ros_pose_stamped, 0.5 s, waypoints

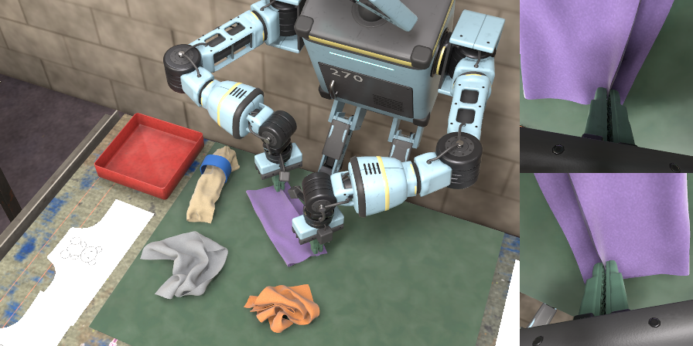R 437 -104 871, -1 1 -100, 75 -66 -1, 2. L 574 60 870, -1 1 -100, -76 65 1, 2. Base. Camera 1405 362 2158, -58 -31 -75, -44 90 -3
right_pose: {position: {x: 0.4368, y: -0.1036, z: 0.8707}, orientation: {x: -0.912, y: -0.409, z: 0.002, w: 0.004}}
right_gripper: {position: 0.0022}
left_pose: {position: {x: 0.5745, y: 0.0604, z: 0.8698}, orientation: {x: 0.418, y: -0.908, z: -0.005, w: 0.003}}
left_gripper: {position: 0.0022}
base: {forward: 0.0000, left: 0.0000, turn_left: 0.000}

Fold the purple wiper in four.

right_pose: {position: {x: 0.4367, y: -0.1050, z: 0.8736}, orientation: {x: -0.912, y: -0.410, z: 0.006, w: 0.016}}
right_gripper: {position: 0.0000}
left_pose: {position: {x: 0.5749, y: 0.0601, z: 0.8736}, orientation: {x: 0.414, y: -0.910, z: -0.018, w: 0.009}}
left_gripper: {position: 0.0000}
base: {forward: -0.0001, left: 0.0003, turn_left: 0.000}
